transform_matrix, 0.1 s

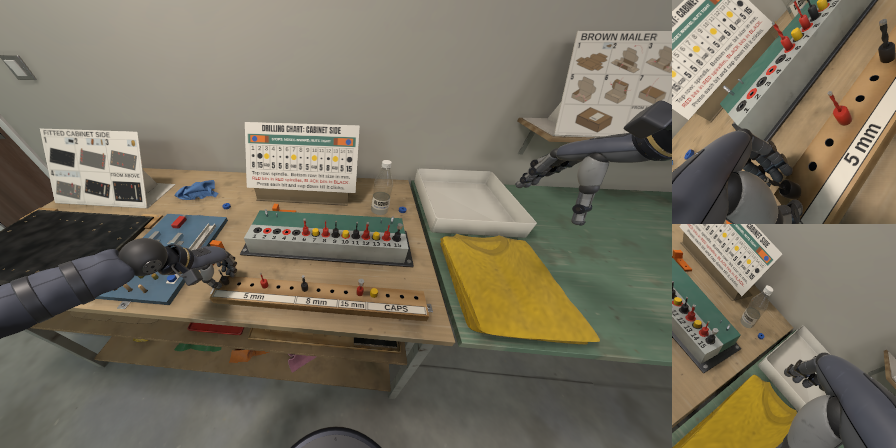R 480 -400 337, 0 0 -100, 98 17 0, 96, tips 15 -12 123, 21 106 124, 4 106 125, -13 107 122, -28 104 102. L 510 311 46, 0 0 -100, -89 46 0, 28, tips 15 -25 124, 21 -69 126, 4 -69 125, -12 -69 121, -27 -71 109. Base. Camera 134 0 580, 75 0 -66, -1 -100 0
right matrix: -0.174 0.985 -0.002 0.480 0.985 0.174 0.001 -0.400 0.001 -0.002 -1.000 0.337; gripper: 0.096; thumb: 0.015 -0.012 0.123; index: 0.021 0.106 0.124; middle: 0.004 0.106 0.125; ring: -0.013 0.107 0.122; little: -0.028 0.104 0.102
left matrix: -0.461 -0.887 -0.001 0.510 -0.887 0.461 -0.002 0.311 0.002 0.000 -1.000 0.046; gripper: 0.028; thumb: 0.015 -0.025 0.124; index: 0.021 -0.069 0.126; middle: 0.004 -0.069 0.125; ring: -0.012 -0.069 0.121; little: -0.027 -0.071 0.109
base: 0.000 0.000 0.000

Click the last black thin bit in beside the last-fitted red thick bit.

left matrix: -0.460 -0.888 -0.001 0.510 -0.888 0.460 -0.001 0.311 0.001 0.001 -1.000 0.045; gripper: 0.027; thumb: 0.015 -0.027 0.125; index: 0.021 -0.066 0.126; middle: 0.004 -0.066 0.125; ring: -0.012 -0.066 0.121; little: -0.027 -0.068 0.109
